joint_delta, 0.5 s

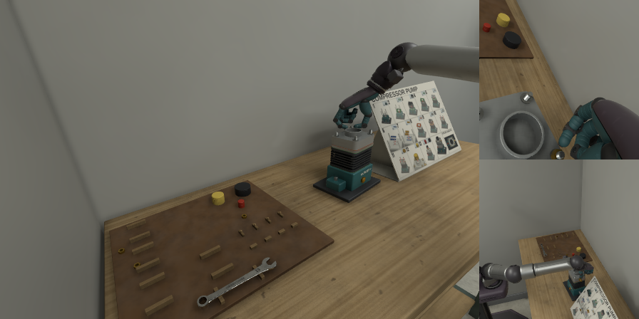R joints 56 61 73 50 -30 71 -49, 656 -222 173, 0 0 -100, 79 61 0, 6, tips 17 32 105, 18 63 108, 6 43 74, -10 40 66, -21 39 60. Torso joints 593. Base. Camera 183 429 417, 82 -42 -40, -48 -87 -9

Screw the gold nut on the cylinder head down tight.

R397564516295505714264501t500499501i500499499m500500500r500500499l500500500 B500500500
